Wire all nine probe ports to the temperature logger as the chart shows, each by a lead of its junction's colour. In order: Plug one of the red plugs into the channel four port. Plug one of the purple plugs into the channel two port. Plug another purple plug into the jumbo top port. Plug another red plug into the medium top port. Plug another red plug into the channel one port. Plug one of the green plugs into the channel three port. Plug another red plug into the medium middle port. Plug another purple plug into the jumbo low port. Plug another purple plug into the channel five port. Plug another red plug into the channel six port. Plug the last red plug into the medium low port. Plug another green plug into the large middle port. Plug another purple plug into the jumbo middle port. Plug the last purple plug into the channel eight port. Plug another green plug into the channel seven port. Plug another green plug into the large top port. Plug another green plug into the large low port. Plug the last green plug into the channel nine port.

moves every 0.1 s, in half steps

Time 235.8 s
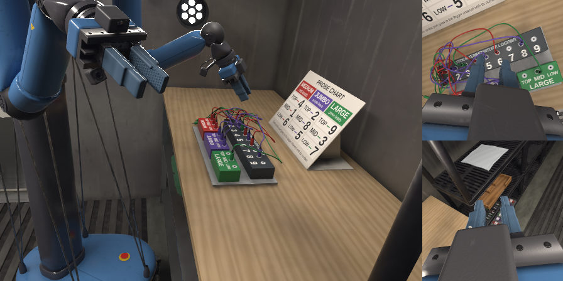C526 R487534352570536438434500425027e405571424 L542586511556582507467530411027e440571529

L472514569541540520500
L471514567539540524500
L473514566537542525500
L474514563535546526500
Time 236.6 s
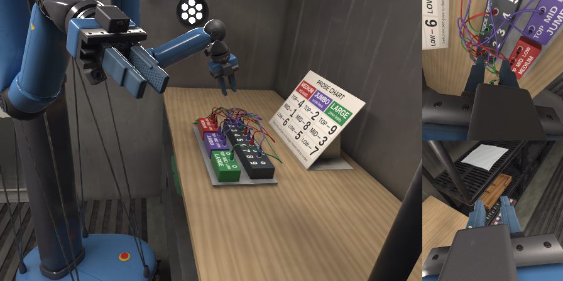C526 R487534351570536438434500425027e405571424 L530593539531593519410535476027e439571528

L472514564517550530500
L472514564514550529500
L472516564511548528500
L473516566508546526500
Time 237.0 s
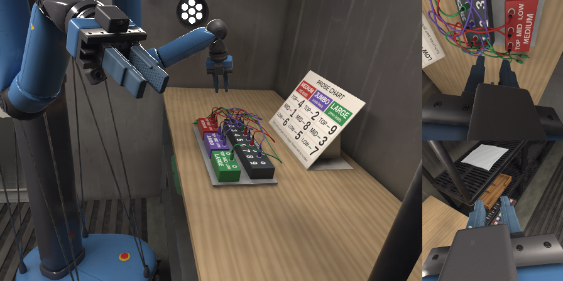C526 R487534352570536438434500425027e405571424 L525596552519596519402518510027e441571528

L475516562506544522500
L476516559504538519500
L478514554502532515500
L482514545501524511500
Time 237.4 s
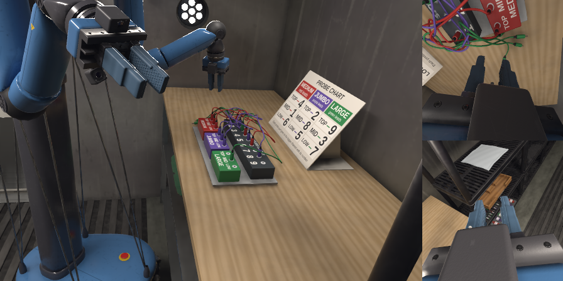C526 R487534352570536438434500425027e405571424 L519600565510598516408503539027e444571529

L487512535499518507500
L495508519
L498502505501502502500
hold
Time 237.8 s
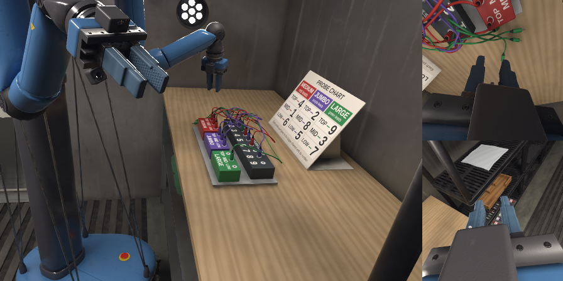C526 R487534352570536438434500425027e405571424 L518602570508599515411500546027e445571530

hold
hold
hold
L494506506493484495486
L490514510483468491500
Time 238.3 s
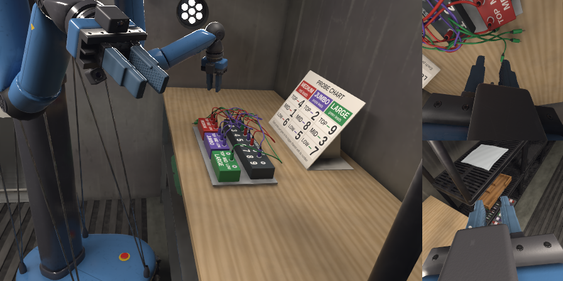C526 R487534351570536438434500425027e405571424 L517602570509599513409502542027e444571530

L492518509478460490500
L496518505473454490500
L498518504472450491500
L498518504472450491500
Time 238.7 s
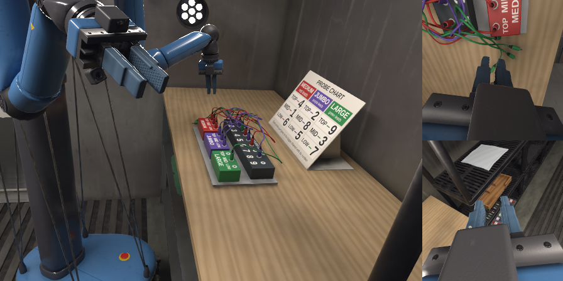C526 R487534352570536438434500425027e405571424 L516606571514599498401514507013e444571530

L498518501472448491500
L499518498470448492500
L500518500471450493500
L502518499471450493500
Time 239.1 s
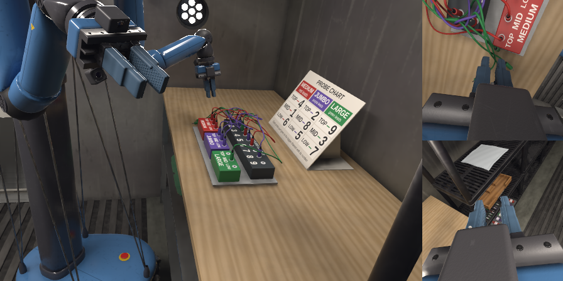C526 R487534352570536438434500425027e405571424 L516610571523596485406517470013e443571530

L503518498471452493500
L503520498472456495500
L505522497477466497500
L505522497486478499500
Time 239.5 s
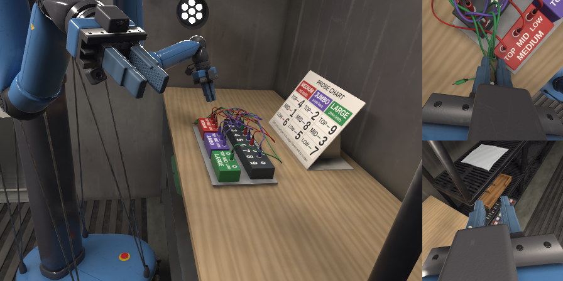C526 R487534352570536438434500425027e405571424 L517615571535590474425509434013e442571529

L503514498493490499500
hold
hold
hold
hold
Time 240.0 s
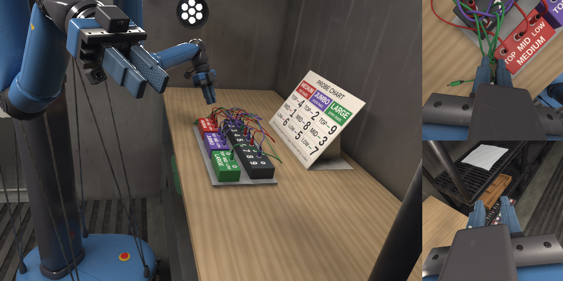C526 R487534352570536438434500425027e405571424 L517617571536589472428507431013e442571529

L502516495502500499500
L506532490
L507534489
L508530491
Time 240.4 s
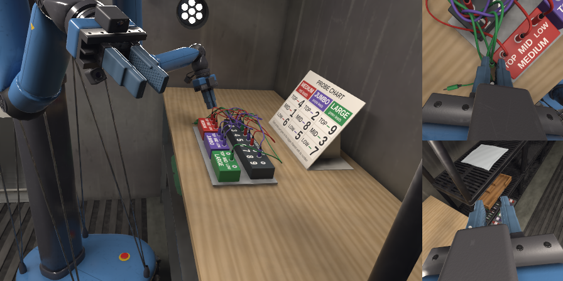C526 R487534352570536438434500425027e405571424 L518622569536589473428508431013e441571528

L508524493
L507518496
L505512497
L502508496
